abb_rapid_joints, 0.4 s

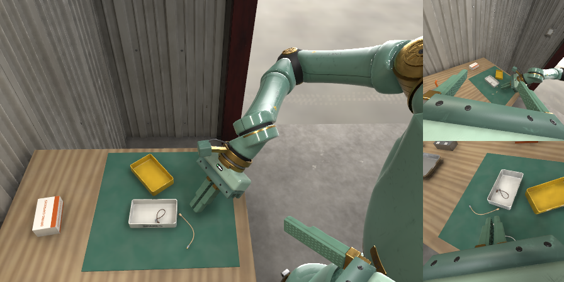R joints 58 49 -64 124 -162 76 17, 512 -131 28, 56 36 -75, 54 -84 0, 5. L joints 58 48 -25 143 84 -75 -135, 450 99 300, 62 -73 -29, -77 -63 -5, 110. Torso joints 274. Camera 518 226 633, -5 -67 -74, -100 4 3
T_ROB_R: MoveAbsJ [57.5,48.6,-63.7,123.7,-162.2,75.7,16.7], vmax, fine, tool0;
T_ROB_R: g_MoveTo 4.8;
T_ROB_L: MoveAbsJ [58.2,48.0,-25.0,143.3,84.1,-75.5,-134.6], vmax, fine, tool0;
T_ROB_L: g_MoveTo 110.0;
Set_torso [274.2];

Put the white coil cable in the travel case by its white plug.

T_ROB_R: MoveAbsJ [59.9,58.4,-58.6,130.8,-151.3,75.8,12.8], vmax, fine, tool0;
T_ROB_R: g_MoveTo 0.0;
T_ROB_L: MoveAbsJ [58.1,48.1,-25.0,143.3,84.0,-75.4,-134.6], vmax, fine, tool0;
